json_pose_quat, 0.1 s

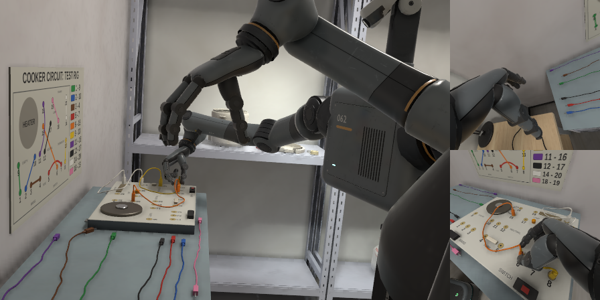R 333 -695 72, -6 59 -81, 99 -10 -14, 6, tips 17 30 124, 25 63 125, 6 44 75, -13 40 67. L 547 183 372, 0 0 -100, -100 0 0, 96, tips 17 13 122, 29 -106 123, 6 -107 125, -18 -107 121. Base. Camera 769 811 468, -37 -91 -17, -93 36 8
{"right": {"position": [0.333, -0.695, 0.072], "rotation": [0.253, -0.718, -0.623, -0.181], "gripper": 0.006, "thumb": [0.017, 0.030, 0.124], "index": [0.025, 0.063, 0.125], "middle": [0.006, 0.044, 0.075], "ring": [-0.013, 0.040, 0.067]}, "left": {"position": [0.547, 0.183, 0.372], "rotation": [0.000, 0.707, -0.707, 0.000], "gripper": 0.096, "thumb": [0.017, 0.013, 0.122], "index": [0.029, -0.106, 0.123], "middle": [0.006, -0.107, 0.125], "ring": [-0.018, -0.107, 0.121]}, "base": [0.000, 0.000, 0.000]}

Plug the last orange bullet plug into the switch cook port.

{"right": {"position": [0.333, -0.695, 0.069], "gripper": 0.007, "thumb": [0.016, 0.031, 0.124], "middle": [0.006, 0.044, 0.074]}, "left": {"position": [0.547, 0.184, 0.372]}}
